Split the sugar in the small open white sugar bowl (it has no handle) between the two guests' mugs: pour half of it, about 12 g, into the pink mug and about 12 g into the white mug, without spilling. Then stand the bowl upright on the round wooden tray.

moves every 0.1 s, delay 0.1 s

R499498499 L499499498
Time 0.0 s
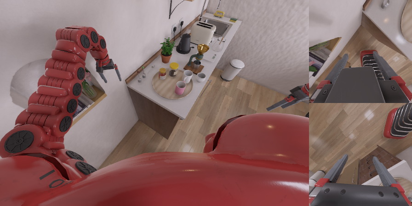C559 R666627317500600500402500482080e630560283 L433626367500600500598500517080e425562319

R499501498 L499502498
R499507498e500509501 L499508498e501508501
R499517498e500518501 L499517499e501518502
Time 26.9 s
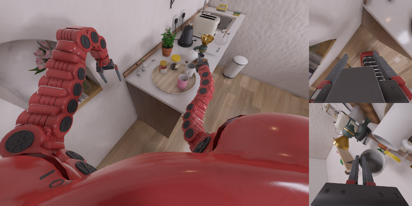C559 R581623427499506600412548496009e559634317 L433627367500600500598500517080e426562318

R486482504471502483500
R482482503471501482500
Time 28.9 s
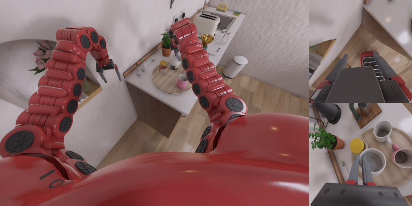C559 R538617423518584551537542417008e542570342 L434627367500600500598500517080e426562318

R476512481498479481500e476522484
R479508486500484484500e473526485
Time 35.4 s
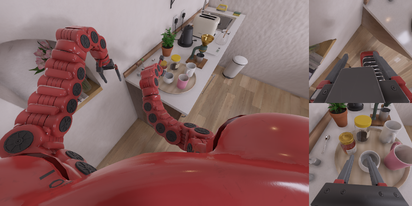C559 R520641406538565566583507445040e497613313 L434627367500600500598500517080e426562318

R484467470
R488477477
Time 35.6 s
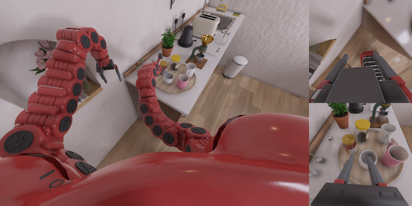C559 R518636402538565566583508445040e493611310 L434627367500600500598500517080e426562318

R493486486
hold
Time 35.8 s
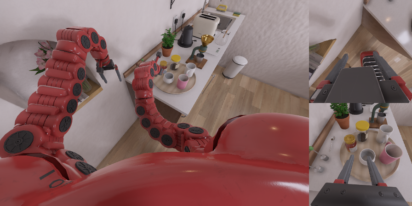C559 R515630397537565566583508445040e489609307 L434627367500600500598500517080e426562319

hold
hold
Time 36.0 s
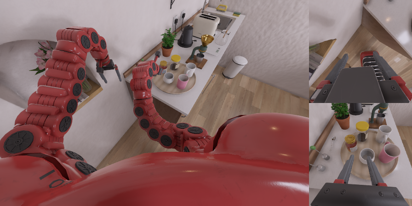C559 R514628396538565566583507445040e488608306 L434627367500600500598500517080e426562319

R501499498500500500500
hold
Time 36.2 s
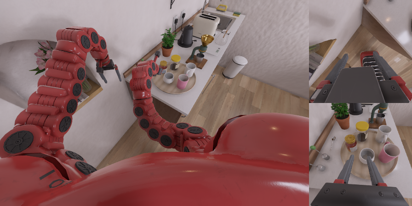C559 R514628395538565566583507445040e488608306 L434627367500600500598500517080e426562318

hold
hold
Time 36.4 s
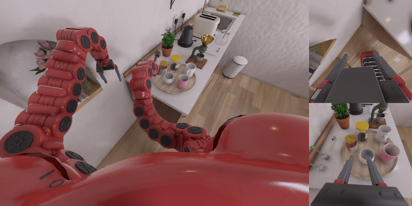C559 R514628395538565566583507445040e488608306 L434627367500600500598500517080e426562318

hold
hold
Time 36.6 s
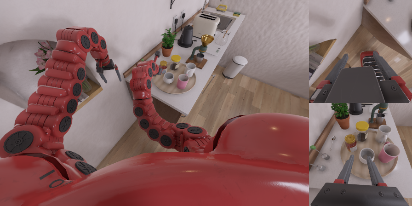C559 R514628395538565566583507445040e488608306 L434627367500600500598500517080e426562318

hold
R501499499
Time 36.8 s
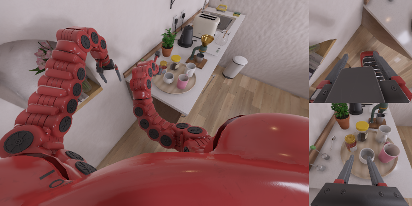C559 R514628395538565566583507445040e488608306 L434627367500600500598500517080e426562318

hold
hold
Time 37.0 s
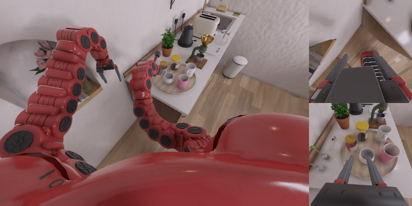C559 R514628395538565566583507445040e488608306 L434627367500600500598500517080e426562318

done
